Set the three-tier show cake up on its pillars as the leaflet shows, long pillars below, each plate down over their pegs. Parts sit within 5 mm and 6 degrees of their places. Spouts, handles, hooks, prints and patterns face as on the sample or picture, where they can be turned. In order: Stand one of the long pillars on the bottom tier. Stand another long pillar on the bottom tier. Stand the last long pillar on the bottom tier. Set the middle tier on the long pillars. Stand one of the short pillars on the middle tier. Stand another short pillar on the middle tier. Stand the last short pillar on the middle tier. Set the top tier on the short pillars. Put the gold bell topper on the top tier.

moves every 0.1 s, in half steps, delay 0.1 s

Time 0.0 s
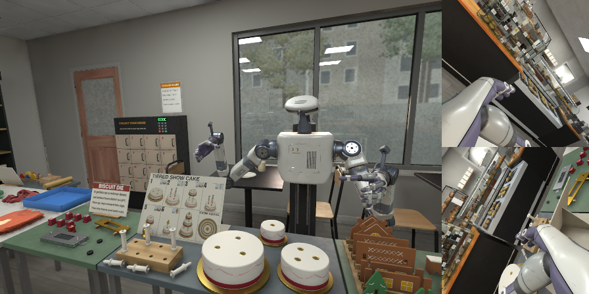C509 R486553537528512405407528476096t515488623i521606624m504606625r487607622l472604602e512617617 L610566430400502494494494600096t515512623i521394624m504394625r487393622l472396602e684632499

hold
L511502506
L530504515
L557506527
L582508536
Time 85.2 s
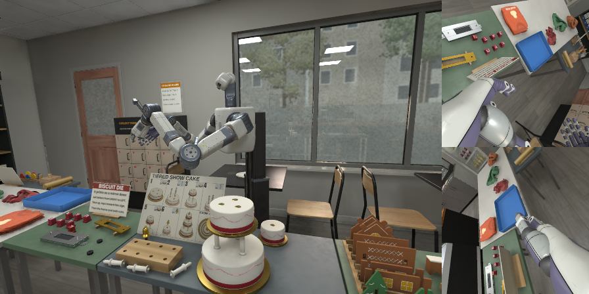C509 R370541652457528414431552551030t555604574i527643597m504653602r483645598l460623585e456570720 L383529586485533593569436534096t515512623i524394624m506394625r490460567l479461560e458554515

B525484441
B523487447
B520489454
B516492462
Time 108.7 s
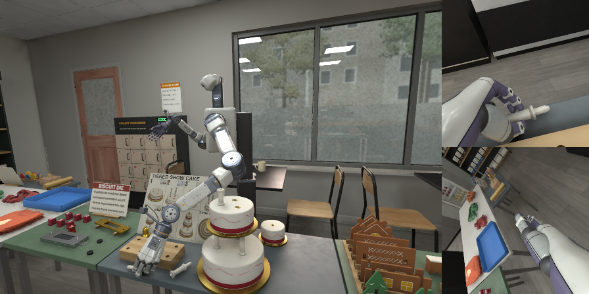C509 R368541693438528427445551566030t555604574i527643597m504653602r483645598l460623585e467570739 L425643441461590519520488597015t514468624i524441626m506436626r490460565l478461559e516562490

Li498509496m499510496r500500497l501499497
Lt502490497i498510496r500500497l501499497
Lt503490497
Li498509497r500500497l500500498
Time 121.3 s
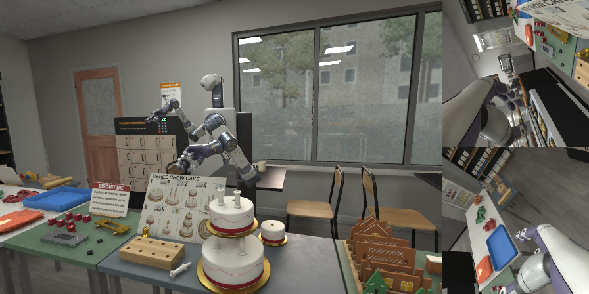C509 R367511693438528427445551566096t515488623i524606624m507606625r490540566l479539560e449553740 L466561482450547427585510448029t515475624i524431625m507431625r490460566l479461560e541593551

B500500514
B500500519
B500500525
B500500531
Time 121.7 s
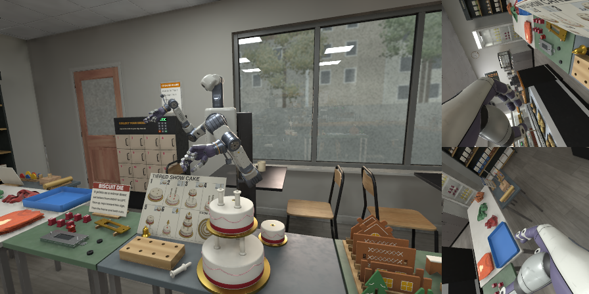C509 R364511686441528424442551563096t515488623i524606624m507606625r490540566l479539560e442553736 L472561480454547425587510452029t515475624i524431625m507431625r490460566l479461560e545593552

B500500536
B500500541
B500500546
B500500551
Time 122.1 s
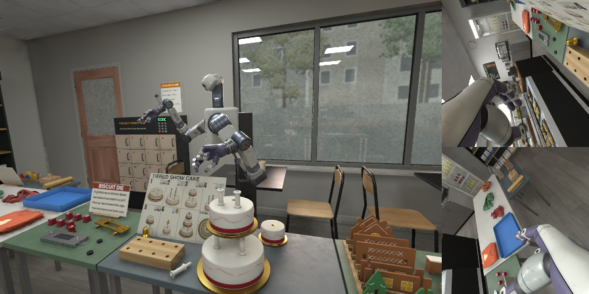C509 R358511669450528418435551557096t515488623i524606624m507606625r490540566l479539560e429553726 L488561476462547420592510462029t515475624i524431625m507431625r490460566l479461560e553593557

B500500556
B500500560
B500500564
B500500568
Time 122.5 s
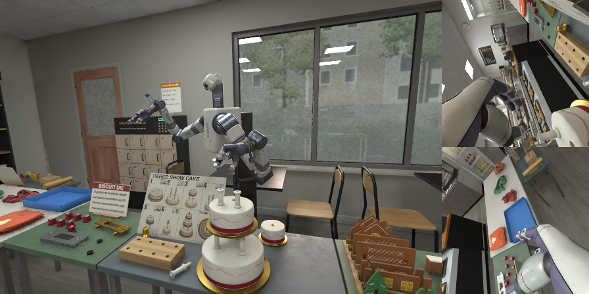C509 R351511641465528411427551545096t515488623i524606624m507606625r490540566l479539560e411553710 L513561474476547415597510478029t515475624i524431625m507431625r490460566l479461560e563593565

B500500571
B500500575
B500500578
B500500579
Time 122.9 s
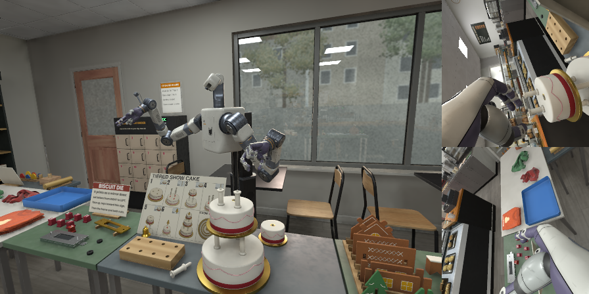C509 R350511606485528405419551528096t515488623i524606624m507606625r490540566l479539560e393553685 L544561477495547412600510500029t515475624i524431625m507431625r490460566l479461560e574593577

B500500581
B500500583
B500500585
B500500586
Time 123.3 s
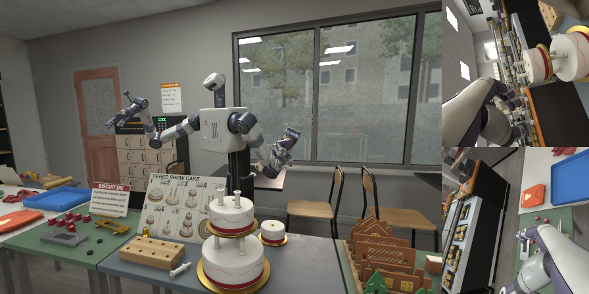C509 R359511566509528404414551507096t515488623i524606624m507606625r490540566l479539560e381553653 L578561489517547413597510524029t515475624i524431625m507431625r490460566l479461560e582593593

B500500587
B500500587
B500500587
B500500585
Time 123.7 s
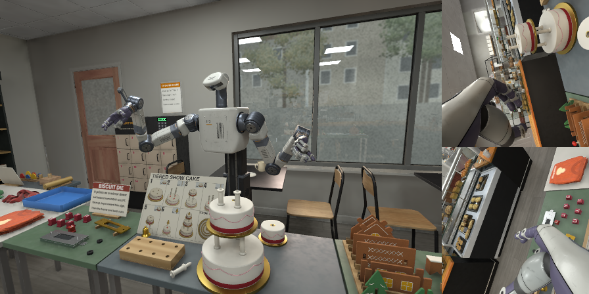C509 R378511528533528410416551485096t515488623i524606624m507606625r490540566l479539560e377553618 L610561510539547421587510548029t515475624i524431625m507431625r490460566l479461560e587593612

B500500585
B500499583
B500499582
B500500581
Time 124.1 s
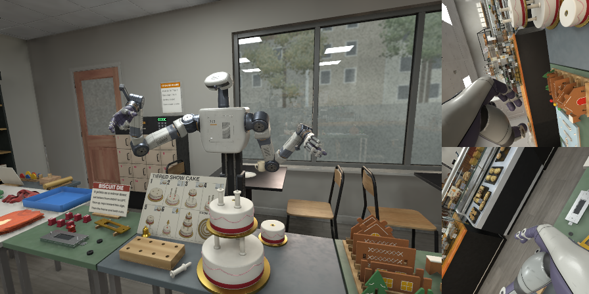C509 R405511497555528421422551464096t515488623i524606624m507606625r490540566l479539560e381553584 L634561538558547433572510569029t515475624i524431625m507431625r490460566l479461560e586593631

B500500578
B500500574
B500500573
B500500569
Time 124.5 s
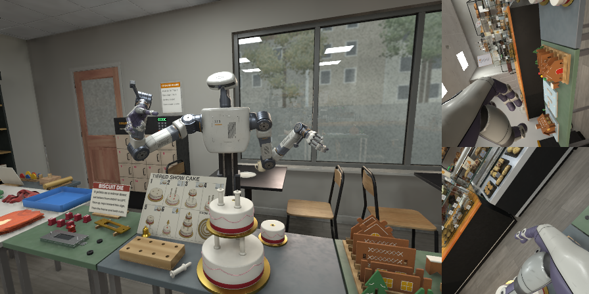C509 R436511475572528436432551447096t515488623i524606624m507606625r490540566l479539560e393553555 L649561568571547448554510583029t515475624i524431625m507431625r490460566l479461560e582593647

B500500565
B500500561
B500500556
B500500552
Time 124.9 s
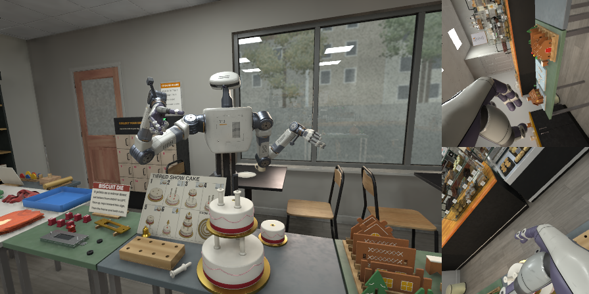C509 R465511463582528451444551435096t515488623i524606624m507606625r490540566l479539560e407553534 L657561595580547463537510592029t515475624i524431625m507431625r490460566l479461560e575593659

B500500547
B500500543
B500500537
B500500532
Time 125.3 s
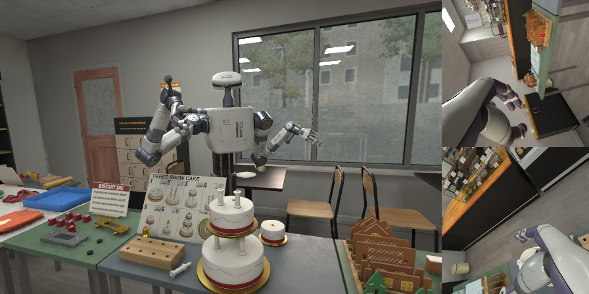C509 R487511458588528463453551428096t515488623i524606624m507606625r490540566l479539560e419553521 L659561615584547474524510597029t515475624i524431625m507431625r490460566l479461560e570593667

B500500526
B500500521
B500500515
B500500509
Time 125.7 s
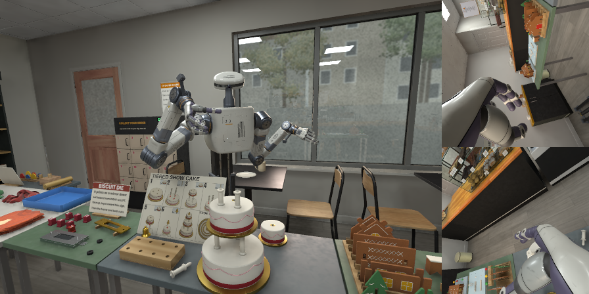C509 R499511457591528469459551425096t515488623i524606624m507606625r490540566l479539560e425553515 L659561626586547481517510598029t515475624i524431625m507431625r490460566l479461560e566593671

hold
hold
hold
R500480500499496504500t500512501i500488501m500488500
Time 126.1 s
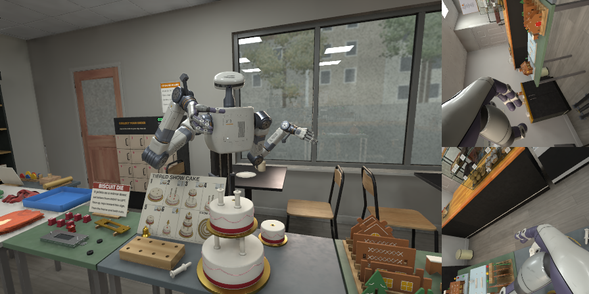C509 R500511457591528470460551424096t515488623i524606624m507606625r490540566l479539560e426553514 L658561627586547481516510598029t515475624i524431625m507431625r490460566l479461560e566593671

R500454498497490508500
R500426498494484511500t500513501i500488500m500488500
R500406498494480515500i500489499m500488500
R500392498493476517500i500488500m500488500
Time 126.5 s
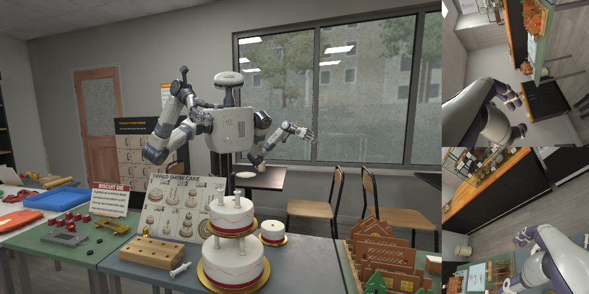C509 R500500456592533477463547420076t515501625i524591625m507593625r490540566l479539560e430541508 L658561627586547482516509598029t515475624i524431625m507431625r490460566l479461560e566593671

R502388498493476517500i500488500m500488500e525392469
R503390496491474519500t500503498i500488500m500488500e511384483
R497398495491474519500t500508499i500488500m500488500e511388492 Le500500500
R491430495491472519500t500511500i500490500m500489500e512420498
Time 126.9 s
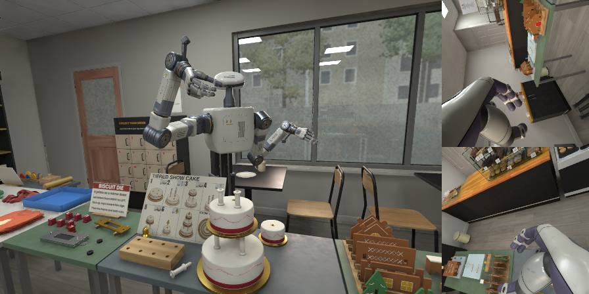C509 R500477456589545492473538411055t515506624i524575625m507577625r490540566l479539560e434518503 L659560627586547482516509598029t515475624i524431625m507431625r490460566l479461560e566593671

R485474490491472521500t500512500i500495500m500495500e497452506
R480526483491472521500t500512500i500497500m500496500e478496511
R473570480491474519500t500511500i500499500e466534513
R470596481491476517500t500503499i500497499m500496499r500500499e457552516
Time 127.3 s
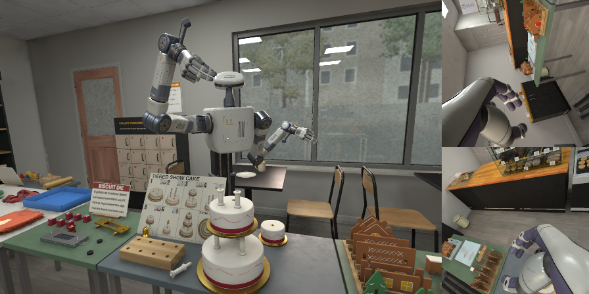C509 R497476455581558507487529405033t515520624i524568625m507568625r490540566l479539560e431515505 L659561627586547481516510598029t515475624i524431625m507431625r490460566l479461560e566594671

R472602484492478515500t501514497i499492498m499492497r500500497l500500498
R476604484494478515500t500504500i500498500m500498500r500500499l500500499
R476606484493478517500t501514497i499495499m500495499r500500499l500500498
R476604484493478517500t499496501i500505501m500505501r500500502l500500501
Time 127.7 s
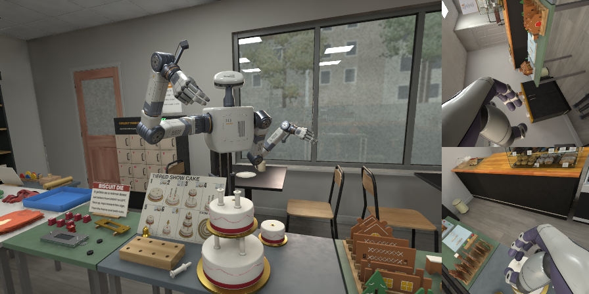C509 R491498451572568517501523403018t516530623i523563624m506563624r490540565l478539558e423526509 L658561627586547481516510598029t515475624i524431625m507431625r490460566l479461560e565593670

R474604484493478517500m500505501
R474602484493478517500i501505501
R474604484491478517500
R476606484492478515500
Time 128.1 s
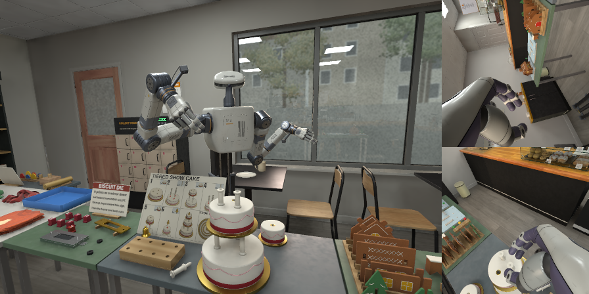C509 R485521448559577524514519403025t515527624i524567625m506567625r490540566l478539559e417534514 L658561627586547481516510598029t515475624i524431625m507431625r490460566l479461560e566593670

R476604486494478515500
R476604484493478517500
R476604484493478517500
R476604486493480517500
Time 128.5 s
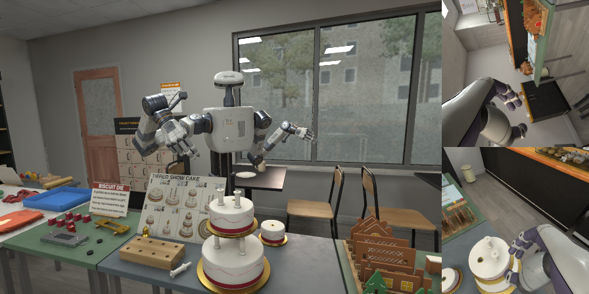C509 R479544445545585528528517406026t515526624i524567625m506567625r490540566l478539559e414540518 L658561627586547481516510598029t515475624i524431625m507431625r490460566l479461560e566593670

R476604486494480515500
R478604487494480515500
R480606487494480515500
R480606487494482513500
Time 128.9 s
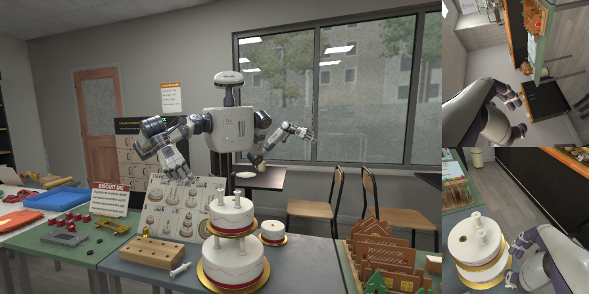C509 R473566442531590530540517410026t515526624i524567625m506567625r490540566l478539559e414546520 L658561627586547481516510598029t515475624i524431625m507431625r490460566l479461560e566593670

R480606487494482513500
R479608489494482513500
R481606489494482515500
R481608489494480515500
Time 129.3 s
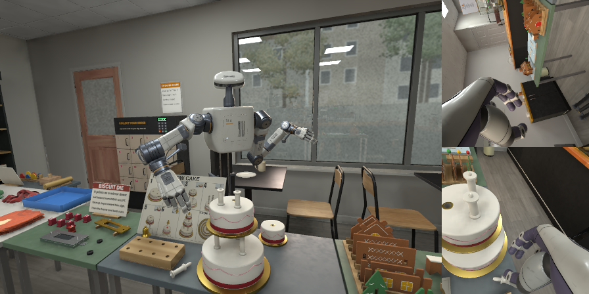C509 R468589440517594530551518416026t515526624i524567625m506567625r490540566l478539559e417552520 L658561627586547481516510598029t515475624i524431625m507431625r490460566l479461560e566593670

R479604489492480513500
R479606489492482513500
R479604489494482513500
R481602489494482513500
